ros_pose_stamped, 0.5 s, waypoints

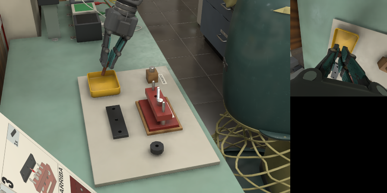R 591 139 105, 35 24 -90, -90 -18 -40, 10. Camera 491 1051 623, -1 -81 -58, -100 1 0
pose: {position: {x: 0.5906, y: 0.1393, z: 0.1050}, orientation: {x: -0.765, y: 0.606, z: -0.064, w: 0.210}}
gripper: {position: 0.0101}

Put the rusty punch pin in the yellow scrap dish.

pose: {position: {x: 0.6045, y: 0.1406, z: 0.0657}, orientation: {x: -0.765, y: 0.605, z: -0.064, w: 0.210}}
gripper: {position: 0.0000}
